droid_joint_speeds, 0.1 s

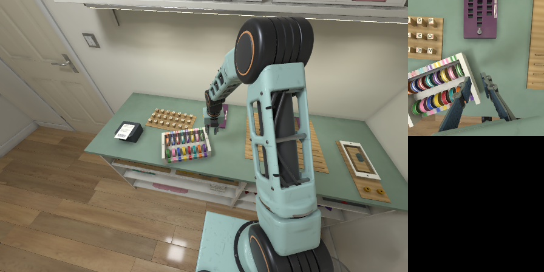R joints -23 40 3 102 -9 27 15, 535 219 934, 19 4 -98, 29 -96 2, 30. Torso joints 434. Base. Camera -6 151 1564, 62 13 -78, 21 -98 0

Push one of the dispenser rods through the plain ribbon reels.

[-0.19, -0.03, -0.43, 0.06, 0.03, -0.08, 0.54, 0.78, 0.000, 0.000, 0.000, 0.00]
